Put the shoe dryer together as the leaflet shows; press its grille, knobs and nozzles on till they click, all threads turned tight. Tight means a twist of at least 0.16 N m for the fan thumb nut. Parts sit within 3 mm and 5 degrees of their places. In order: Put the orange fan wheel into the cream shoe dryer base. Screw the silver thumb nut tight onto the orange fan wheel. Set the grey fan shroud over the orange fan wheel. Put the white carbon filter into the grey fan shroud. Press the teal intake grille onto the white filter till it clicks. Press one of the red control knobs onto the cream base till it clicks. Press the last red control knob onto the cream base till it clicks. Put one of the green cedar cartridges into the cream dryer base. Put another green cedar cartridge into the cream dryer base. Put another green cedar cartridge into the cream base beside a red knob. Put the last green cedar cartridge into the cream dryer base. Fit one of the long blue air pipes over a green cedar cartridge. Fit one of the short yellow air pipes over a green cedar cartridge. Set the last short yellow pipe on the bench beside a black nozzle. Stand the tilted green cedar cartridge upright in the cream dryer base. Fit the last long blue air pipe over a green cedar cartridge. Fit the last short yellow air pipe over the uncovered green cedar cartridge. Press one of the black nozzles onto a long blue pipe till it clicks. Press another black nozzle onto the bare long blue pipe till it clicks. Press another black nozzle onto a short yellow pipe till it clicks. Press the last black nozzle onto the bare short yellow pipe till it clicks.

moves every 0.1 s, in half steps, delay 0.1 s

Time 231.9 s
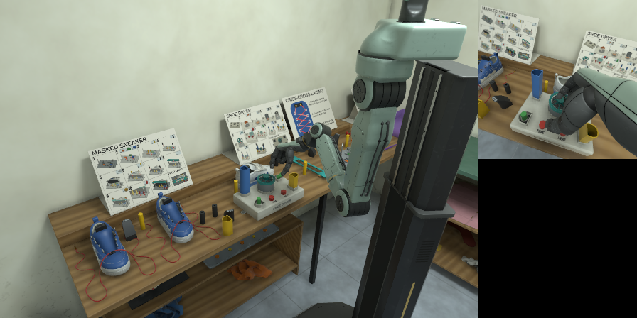C528 R540682570464591479446498584036t519518649i519594650m508553589r487549580e593666481

B500500464
B500500471
R498500499 B500500478
B500500486
R498500499
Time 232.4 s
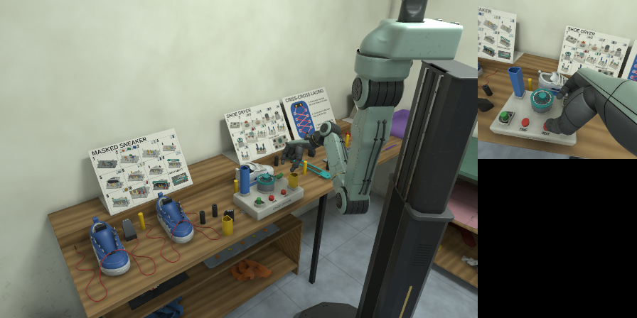C528 R551682578462591483456498590036t519518649i519594650m508553589r487549580e594666483

hold
hold
hold
hold
R500504527497504508500t500504500i500496500
R501512556493506517500t500505500i500494500
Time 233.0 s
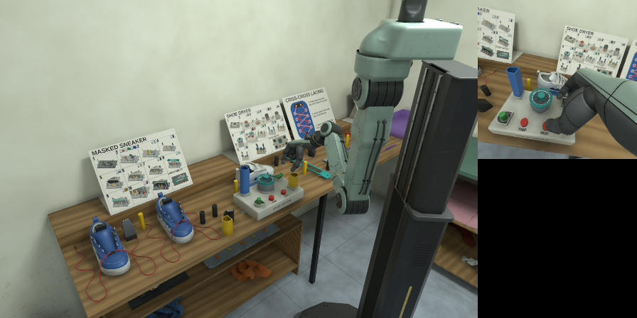C528 R552682578462591483457498590036t519518649i519594650m508553589r487549580e594666483

R503522574489508522500t500505500
R503530584488512526500t500504500i500496500
R503536587490512527500t500499500i500499500
R504540580493512527500t500504499i500494499m500500499r500500499
R503546570493514527500t500501500i500499500m499500500r500499500
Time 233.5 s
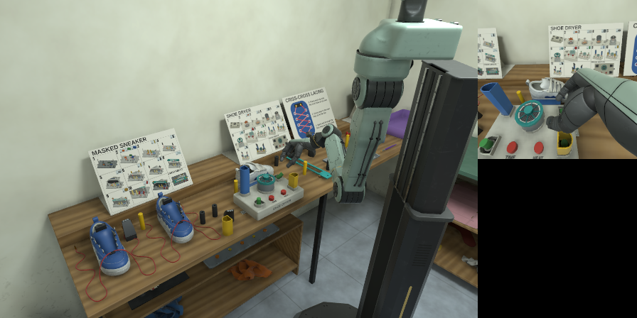C528 R551689598442578478464499593027t519524649i520588650m508553589r487549580e595664499

R503554560492512524500i500498500
R504556542496510519500t500507499i501493499m500500499r500500499
R503552522497510515500t500501500i500501500m500500501r500501500
R500540507498506509500m500500501
R500526500r500500501
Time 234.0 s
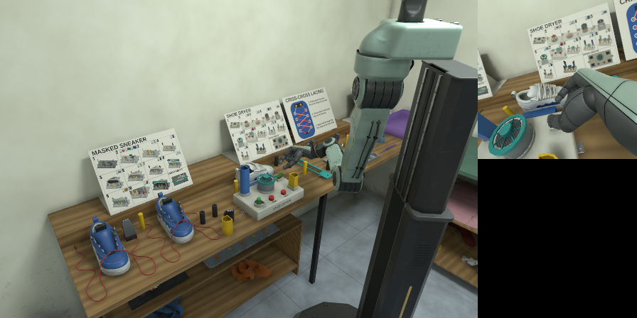C528 R551702612425562479473499596019t520529648i520582649m508553589r487548579e597661510

R501512498
R500506500
hold
hold
hold
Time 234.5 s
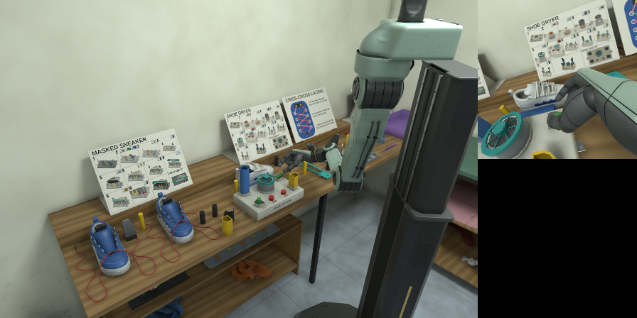C528 R551706612424562480474498597024t519526648i520586650m508553590r487548580e597661511

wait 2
R501518498t500503500i500498500
R501536498t500505500i500495500
R500538500500502500500t500505500
R500530500t500504500i500495500
R501518498t500504500i500495500
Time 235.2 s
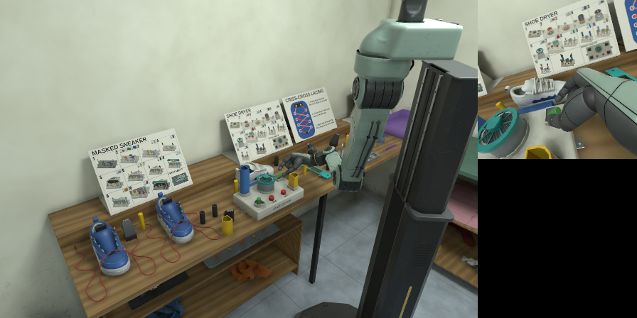C528 R551711612424562480474499597020t519529648i520584650m508553590r487548580e598661512

R501510498i500495500
Rt500503500i501495500
R500502500t500504500i501495500
Ri501495500
Rt500504500i500495500
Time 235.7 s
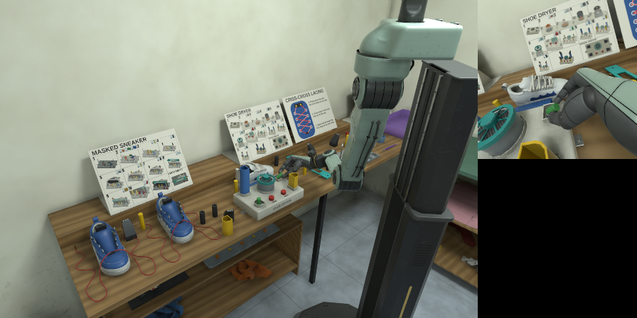C528 R551714612424562481475498597010t520535649i521576650m508553590r487548580e598661512

Rt500504500i500495500
Rt500501499i500497499
Rt500505499i501494498m500500498r500500498
Rt501508498i502491497m500499496r500500496
Rt501509498
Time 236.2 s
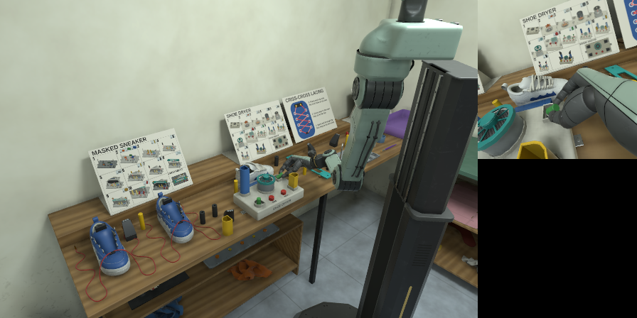C528 R551714612424562481475498597007t520537649i521572650m508553590r487548580e598661512

Rt501510498i501491498m500500496r500500496
R500498500m500500496r500500497
R500490500i501491497m500500496r500500497
R498482499m500500496r500501497
R496476499503500490500
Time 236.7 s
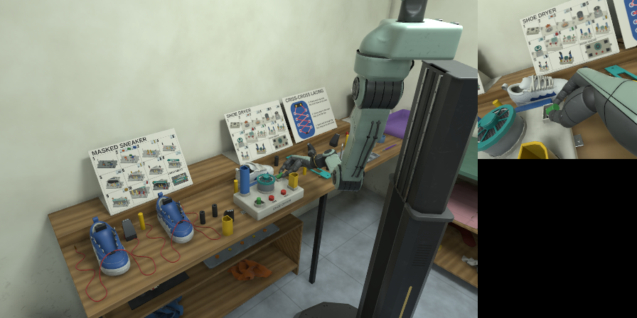C528 R551714612424562481475498597005t520538649i521572651m508552583r487549574e598661512

R494472498505498479500m500500496r500501497
R490472497507498473500
R488478496508500469500m500500497r500501497
R487482498510500465500m500501498
R487486498509500464500
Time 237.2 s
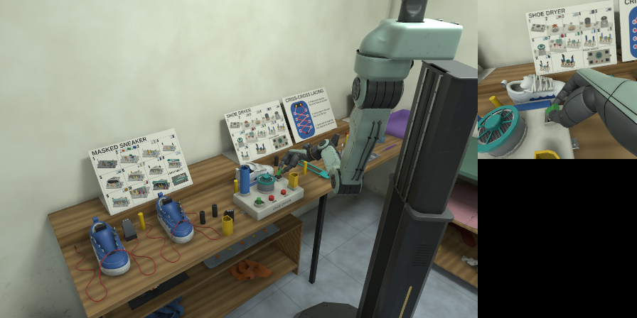C528 R550708612438577485474499597005t520538649i521572650m508552578r487550569e595662507

R486492495508500466500m500501498r500501499
R486496495510498465500
R485496497510498465500
R485496497509500464500
R486498495509500464500
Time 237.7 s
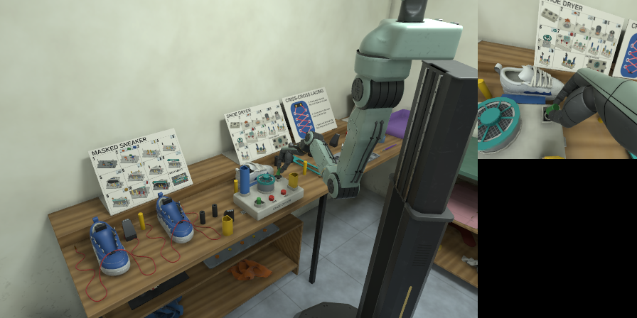C528 R548706611467594492473498596006t520538649i521572650m508554575r487551568e591663503

R486500495509500467500
R487500498508500469500
R490500497507500473500
R492498497506498482500
R494500498503498490500
